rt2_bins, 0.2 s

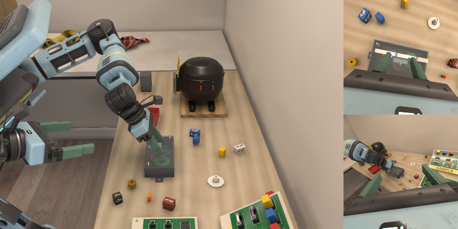R 444 -110 280, 66 69 -29, 73 -69 3, 110. L 581 168 64, 53 8 -84, 15 -99 0, 54. Base. Camera 761 -724 742, -13 84 -53, 99 15 -1

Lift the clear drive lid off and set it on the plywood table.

0 128 128 128 128 128 128 0 128 128 127 128 128 128 130 128 128 128
